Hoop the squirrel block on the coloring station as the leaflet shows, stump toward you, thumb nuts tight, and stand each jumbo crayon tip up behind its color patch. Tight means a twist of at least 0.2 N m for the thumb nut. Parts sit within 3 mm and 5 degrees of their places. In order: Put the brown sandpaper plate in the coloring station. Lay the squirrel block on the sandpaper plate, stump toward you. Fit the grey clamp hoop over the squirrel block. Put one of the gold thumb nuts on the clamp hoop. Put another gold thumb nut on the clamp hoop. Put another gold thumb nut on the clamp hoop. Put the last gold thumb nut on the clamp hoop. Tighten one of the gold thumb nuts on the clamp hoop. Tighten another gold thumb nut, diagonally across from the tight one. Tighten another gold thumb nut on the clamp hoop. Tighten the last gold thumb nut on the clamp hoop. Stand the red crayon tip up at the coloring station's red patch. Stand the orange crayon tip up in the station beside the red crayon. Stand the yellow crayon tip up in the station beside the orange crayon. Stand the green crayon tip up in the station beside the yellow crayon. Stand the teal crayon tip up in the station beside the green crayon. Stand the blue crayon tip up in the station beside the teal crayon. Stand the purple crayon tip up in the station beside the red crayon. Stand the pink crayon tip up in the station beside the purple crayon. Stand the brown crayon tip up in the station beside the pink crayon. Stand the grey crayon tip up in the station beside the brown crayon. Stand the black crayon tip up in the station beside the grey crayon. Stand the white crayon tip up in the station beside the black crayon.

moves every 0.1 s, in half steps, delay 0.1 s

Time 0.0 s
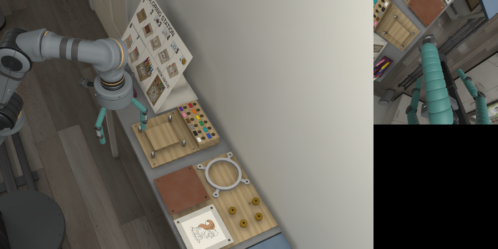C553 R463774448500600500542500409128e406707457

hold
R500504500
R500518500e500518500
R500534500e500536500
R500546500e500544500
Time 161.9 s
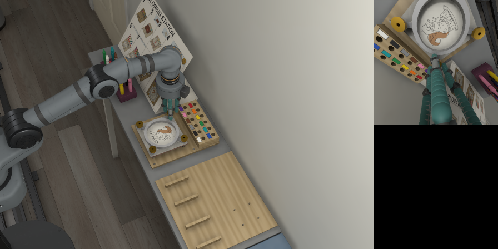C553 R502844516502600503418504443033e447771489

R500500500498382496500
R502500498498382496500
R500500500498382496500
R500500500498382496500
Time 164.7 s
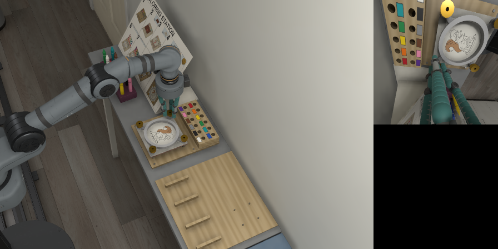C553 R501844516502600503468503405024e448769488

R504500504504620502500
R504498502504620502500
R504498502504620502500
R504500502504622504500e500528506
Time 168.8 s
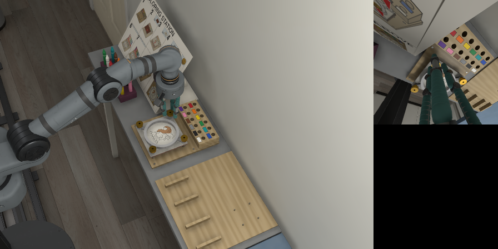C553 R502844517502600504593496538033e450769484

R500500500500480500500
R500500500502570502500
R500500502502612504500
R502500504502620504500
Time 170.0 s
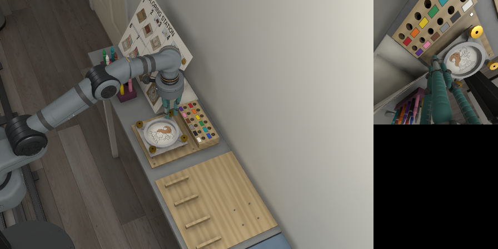C553 R501845516502600503523502403024e448768487

R504500504504622504500
R504500504504620502500
R504500504504620502500e492510510
R504500504504620504500
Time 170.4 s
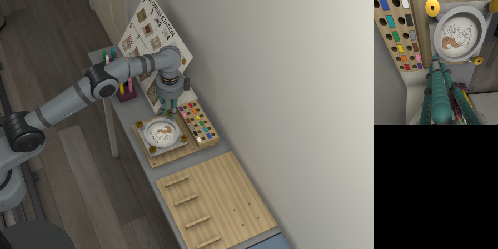C553 R501845516502600503439504421024e447770489

R504500504504622504500
R504500504504622502500
R504500504504622502500
R504500502504620502500e498528508
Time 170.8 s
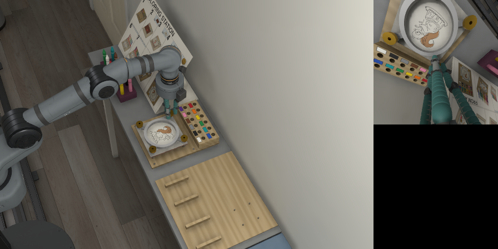C553 R501845516502600503401502488024e446773490

R504500502506620502500
R504500502506620502500
R504500502504620504500
R504500502504614504500
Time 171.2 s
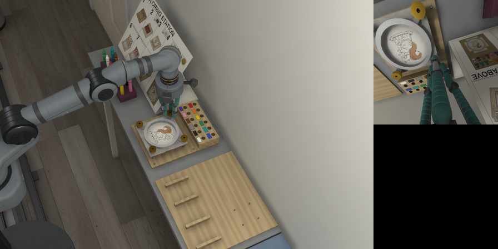C553 R501845516502600503437499577024e446779491

R504500502504572502500
R504500502502528500500
hold
hold
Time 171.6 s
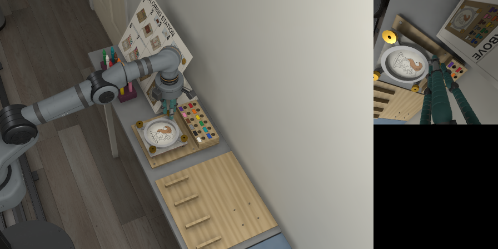C553 R501845516502600503475497597024e446781491

R502502500500500500500
hold
hold
hold
R500500500
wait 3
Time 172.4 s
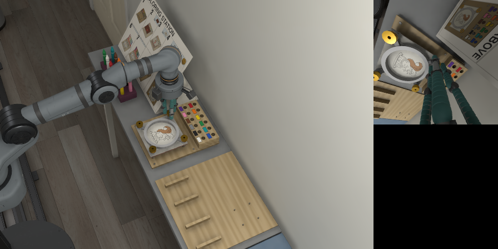C553 R501845516502600503475498597024e446781491

R502500500500492500510
R502500502500450498508
R504500502500406496500
R502500502498386496500
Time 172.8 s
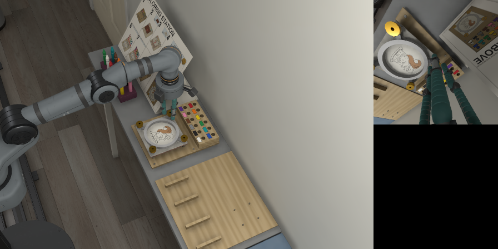C553 R502845517503600504451498587035e446780491

R500500500498382496500
R500500500498380496500
R500498500498382494500
R500498500498382494500
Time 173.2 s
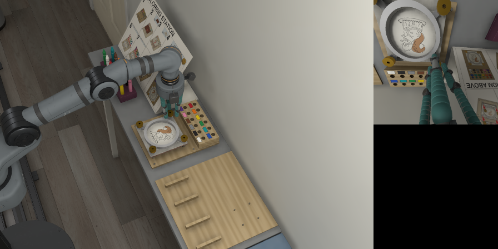C553 R502845517502600504400502506033e446773490

R500498502498382496500
R502500500498380496500
R502502498498382496500
R500500500498382496500
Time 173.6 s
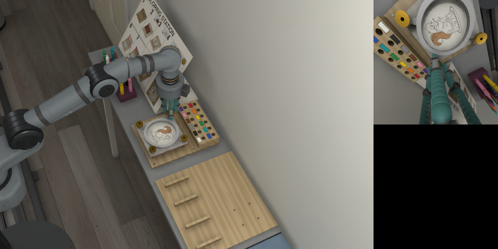C553 R502845517502600504433504426033e447769488

R500498500498382496500
R500500500498380496500
R500500500498380496500
R500500500498382496500
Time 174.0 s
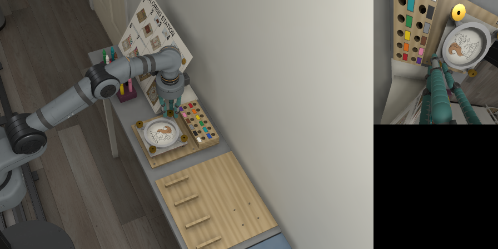C553 R502845517502600504505504400033e448768486

R500500500498382496500
R500500500498382496500
R500500500498382496500
R500500500498382496500
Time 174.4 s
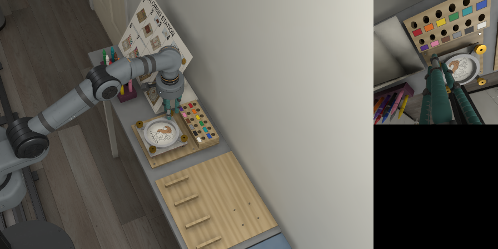C553 R502845517502600504581500442033e449768485

R500500500498382496500
R500500498496380496500
R500500498496382496500
R500500500498382496500
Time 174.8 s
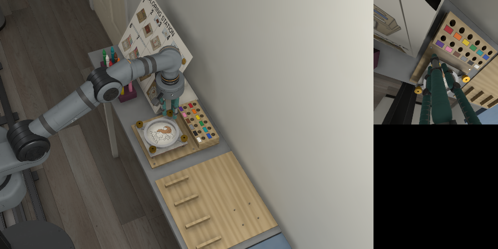C553 R502845517502600503596497527033e450769484

R498502502498398496467
R500500500500480498500
R502500500502570502500
R502500502502612504500
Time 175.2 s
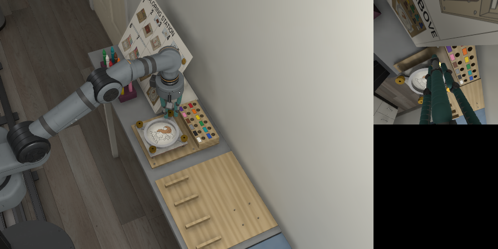C553 R502845516502600504579496561027e450768483

R504500504502620504500
R504500504504620502500
R504500504504622502500
R506500504504622504500
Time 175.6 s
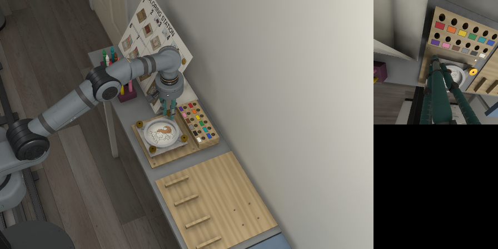C553 R501845516502600503598498478025e449768484

R506500504504620504500
R506500502504620502500
R506500502504622502500
R506500502504622504500
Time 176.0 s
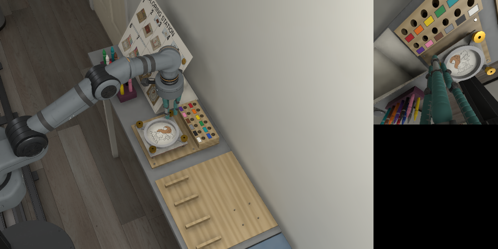C553 R501845516502600503533502406024e448768486

R504500502504620504500
R504500502504622502500
R504500502504622502500e490508512
R504500502504620504500
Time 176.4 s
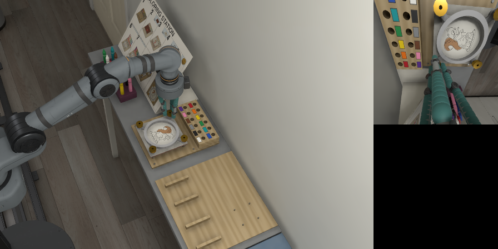C553 R501845516502600503457504410024e448768487

R504500502504620504500
R504500502504622504500
R504500502504622502500
R504500502504620502500
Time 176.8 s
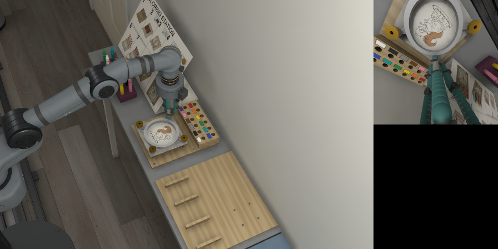C553 R502845516502600503403503477024e447772489

R504500502504620504500
R502500502504620504500
R502500502504622504500e500530506
R502500502504622502500
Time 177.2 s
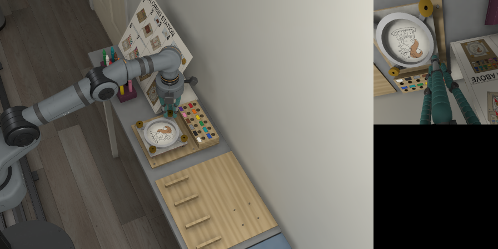C553 R502845516502600503421500561024e446775490

R502500502504612502500
R502500504504572502500
hold
hold
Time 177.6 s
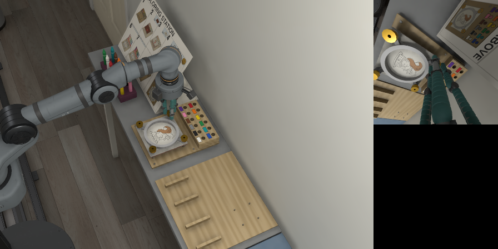C553 R502845516502600503475497597025e446780491

hold
R500500500500500500500
hold
hold
hold
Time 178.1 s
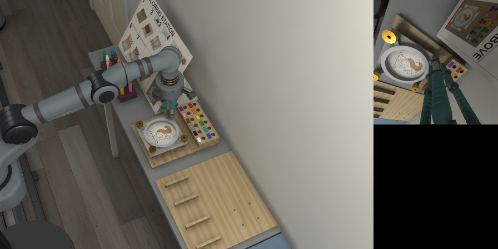C553 R502845516502600503474497597025e446780491

R502500502500452498510
R502500504500402496508
R502498504498382496500
R502498500498380494500
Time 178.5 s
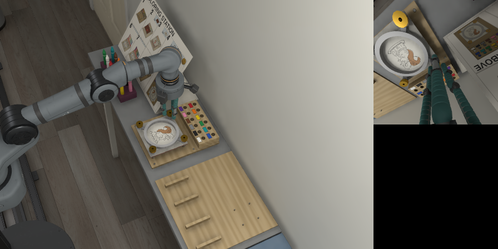C553 R502845517502600504425499567033e446777491

R502500500498382494500
R500500500498382496500
R500500500498382496500
R502500498498380496500
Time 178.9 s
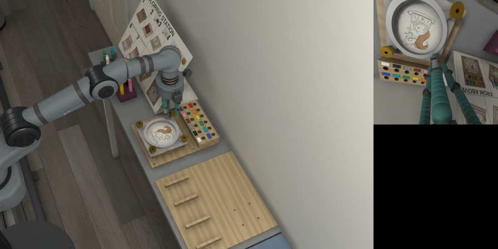C553 R502845517502600504401503484033e447772489

R500498500498380496500e502490494
R500498502498380496500
R500500502498382496500
R500500500498382496500
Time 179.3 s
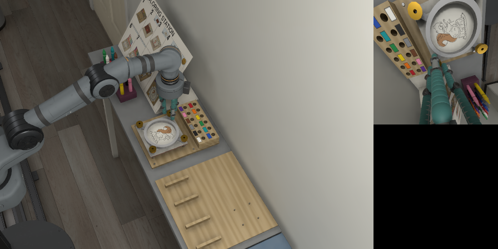C553 R502845517502600503452504413033e447769488

R500500498498382496500
R500500500498382496500
R500500500498382496500
R500500500498382496500
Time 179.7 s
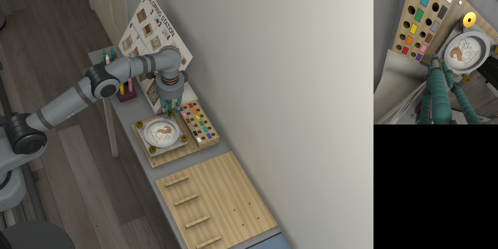C553 R502845517503600504527503404033e448768486

R500500500498382496500
R500500500498382496500
R500500500498382496500
R500500500498380496500
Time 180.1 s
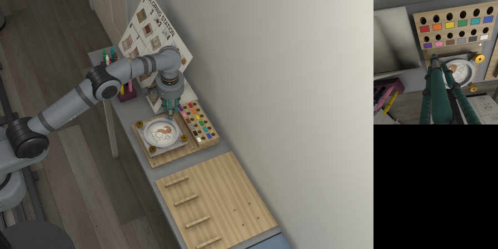C553 R502845517503600504596498471033e449767484

R500500500496382496500
R500500500496382496500
R500500500498380496500
R500500498498396496467
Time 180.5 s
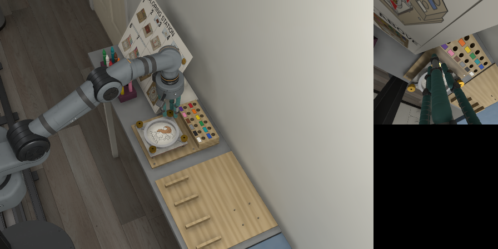C553 R502845517502600504588496547033e450768484

R502500498500482498500
R500502500500570502500
R500500504502612504500
R500500504504620504500
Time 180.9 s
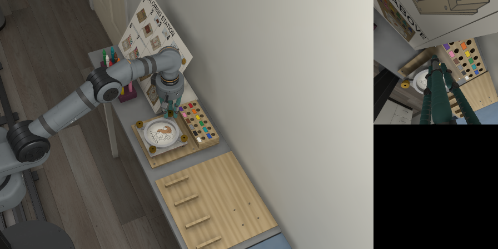C553 R502845516502600503594497533025e450768484

R504500504504620504500
R504500504504620504500
R504500504504620504500
R504500504504622504500
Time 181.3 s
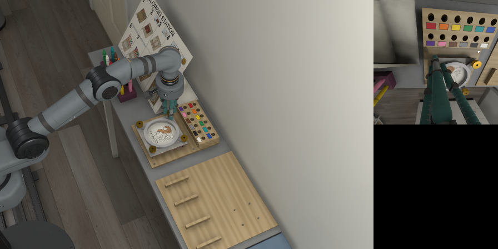C553 R501845516502600503590499457024e449768485

R504500504504620504500
R504500504504620502500
R504500504504622502500
R504500504504622504500
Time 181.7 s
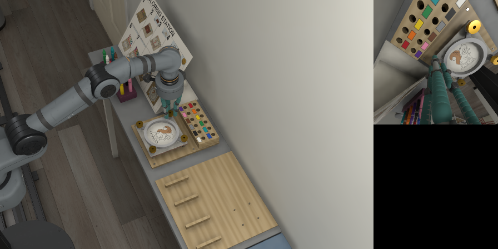C553 R501845516502600503523502403024e448767486

R506500504504620504500
R506500504504620502500
R506500504504620502500
R506500504504622502500
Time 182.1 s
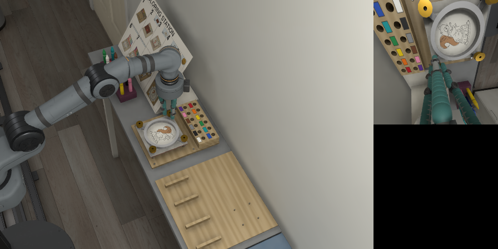C553 R501845516502600503430503429024e447769488

R506500504504620502500e494518510
R504500502504622502500
R504500502504622502500
R504500502504620504500
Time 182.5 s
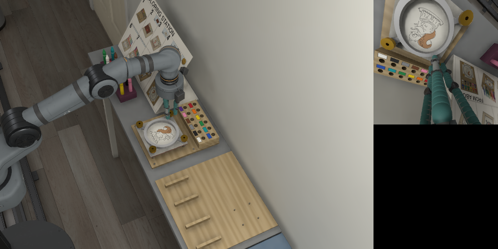C553 R501845516502600503400502499024e446772490

R504500502506620504500
R504500502504622502500e496526506
R504500502504622502500
R504500502504614504500
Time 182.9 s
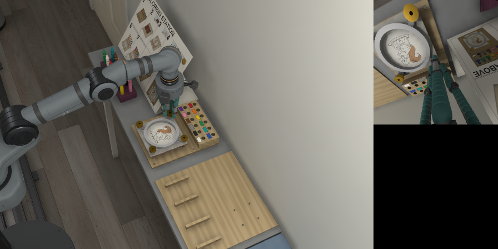C553 R501845516502600503437499577024e446776491

R504500502504572502500
R504500502502530500500
hold
hold
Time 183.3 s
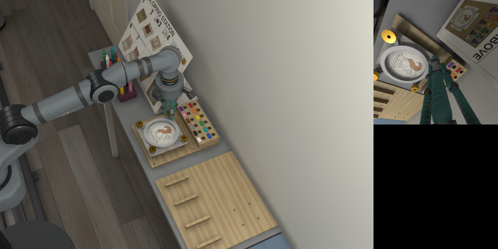C553 R502845516502600503474498597024e446779491

R502500502502526500500
R502500502502544502500
R502500502502536502500
hold
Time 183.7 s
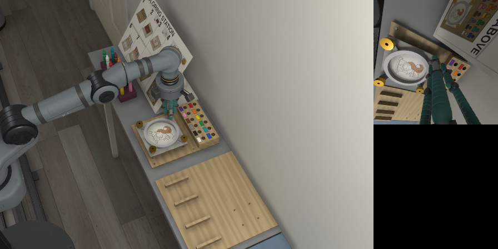C553 R502845516502600503491497600025e446780491

hold
R502500504502516500500
R502500504502524500500
R502500504502520500500
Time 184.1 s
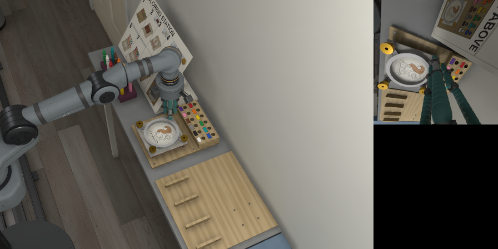C553 R502845516502600503499497600025e447781491

hold
hold
R500502500500500500500
hold
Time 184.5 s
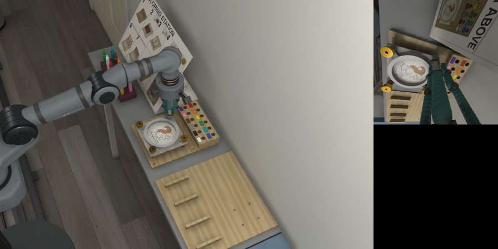C553 R501845516502600503505496600024e447781491

hold
hold
R500500500
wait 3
R500500500500500500511
hold
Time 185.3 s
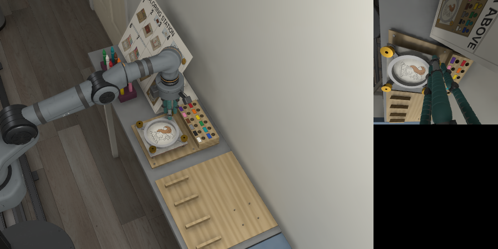C553 R501845516502600503505496600024e446781491

hold
hold
hold
R500490500
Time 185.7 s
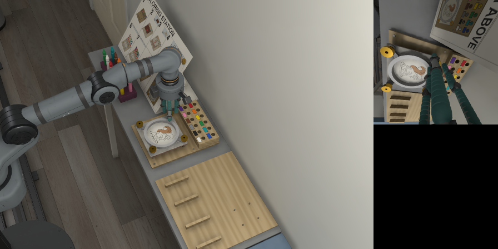C553 R501845516502600503505496600036e446781491

R502472502500498498500
R500468498500482498500
R496480492500462498500
R495494484500440498500
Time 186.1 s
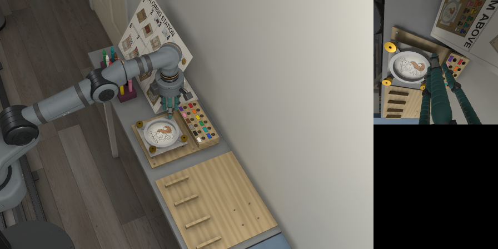C553 R502840516503600504495497600036e446778491

R493498480498416498500
R491498476496402498500
R491500474496396496500
R491500474498394496500
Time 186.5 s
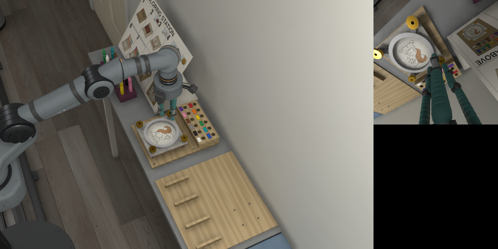C553 R500840511502600503429499570036e443770488

R489500474498392496500
R491500472496392498500
R491500472496392498500e491474486
R491500474498394498500e489478486
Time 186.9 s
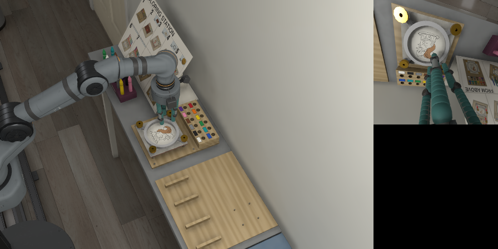C553 R498840506502600503400502506036e440764486

R491500474498394498500
R491500474498392498500
R491500474498392498500
R491498474498392498500
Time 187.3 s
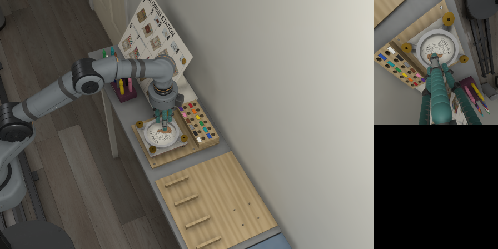C553 R496840499502600503434503425036e438757482

R491498474498392498500
R491500474498394498500
R491500472498394498500
R491500474498392498500
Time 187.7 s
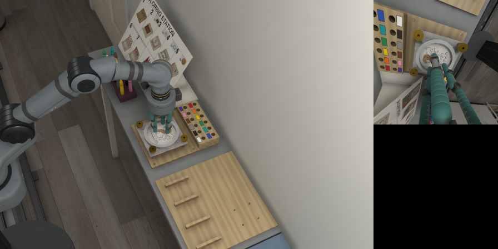C553 R494840494502600502498502400036e437753479

R491500474496392498500e496486488
R491500474496392500500
R489500474498392500500
R491500472498392500500
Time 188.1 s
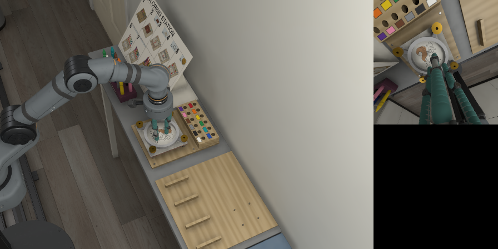C553 R492840489502600501571500430036e436749476

R491500472498394500500
R491500474498392500500
R491500474498392500500
R491500474498394500500
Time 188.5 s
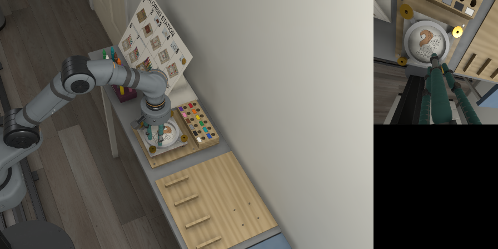C553 R489840482501600501599499514036e435743470

R491500474498394500500
R491500476498396500500
R491500478498406500500e498492488
R493500482498424500500
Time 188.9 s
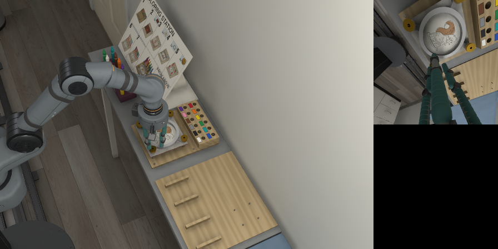C553 R488840478501600501568499573036e435741467

R494500488500448502500
R498500492500472502500
R500500496500490500500
hold
